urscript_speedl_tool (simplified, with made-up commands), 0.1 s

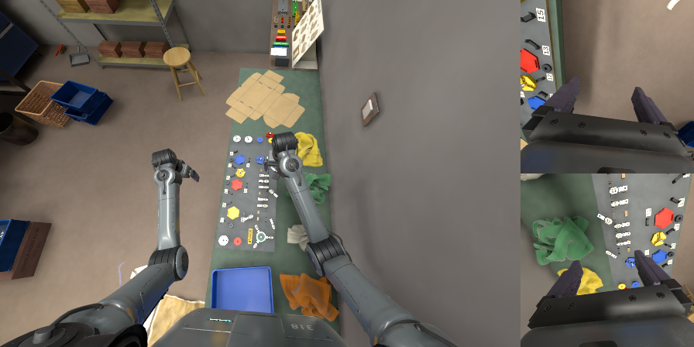R 78 702 297, 0 100 0, -100 0 7, 94. L -358 796 285, 0 100 0, -100 0 7, 94. Base. Camera 942, 0 93 36, 100 0 0

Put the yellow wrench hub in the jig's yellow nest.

right: speedl(in_tool([0.001, 0.001, 0.024, 0.00, 0.00, 0.00]), a=5)
right: rq_move(0)
left: speedl(in_tool([0.001, 0.001, 0.012, 0.00, 0.00, 0.00]), a=5)
left: rq_move(0)
set_base([0.000, 0.000, 0.00])
